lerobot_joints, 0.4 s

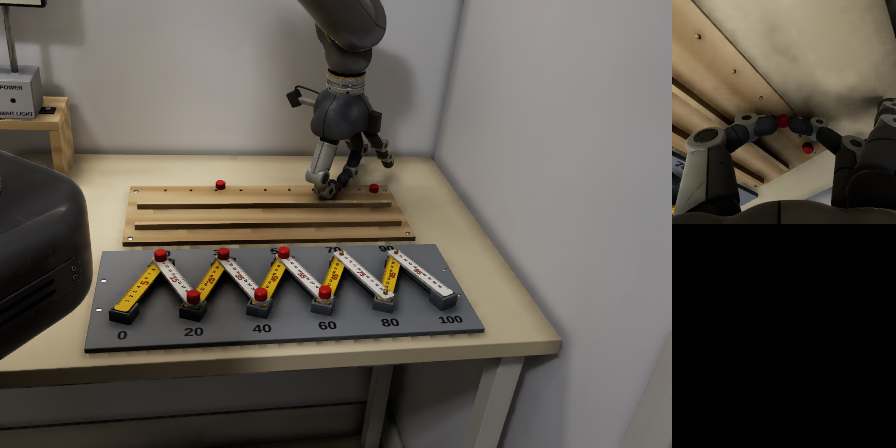R joints -11 71 -20 61 9 57 -22, 776 5 5, 5 -1 -100, 100 -8 5, 12, tips 0 -20 157, 30 121 160, 0 16 160, -30 122 159. Torso joints 784. Camera -144 -406 520, 79 35 -50, 45 -89 10
{"j1.pos": -10.7, "j2.pos": 70.5, "j3.pos": -19.7, "j4.pos": 61.1, "j5.pos": 8.6, "j6.pos": 57.4, "j7.pos": -21.9, "grip.pos": 8, "thumb_x.pos": 0.0, "thumb_y.pos": -19.7, "thumb_z.pos": 157.2, "index_x.pos": 30.3, "index_y.pos": 120.6, "index_z.pos": 160.5, "middle_x.pos": 0.0, "middle_y.pos": 15.9, "middle_z.pos": 159.7, "ring_x.pos": -30.3, "ring_y.pos": 122.0, "ring_z.pos": 159.2, "t1.pos": 783.5}

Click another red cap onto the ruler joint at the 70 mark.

{"j1.pos": -11.6, "j2.pos": 65.6, "j3.pos": -20.9, "j4.pos": 67.1, "j5.pos": 9.7, "j6.pos": 56.7, "j7.pos": -23.8, "grip.pos": 5, "thumb_x.pos": 0.0, "thumb_y.pos": -17.8, "thumb_z.pos": 157.1, "index_x.pos": 30.3, "index_y.pos": 115.4, "index_z.pos": 164.8, "middle_x.pos": 0.0, "middle_y.pos": 13.3, "middle_z.pos": 159.1, "ring_x.pos": -30.3, "ring_y.pos": 113.8, "ring_z.pos": 165.8, "t1.pos": 784.3}
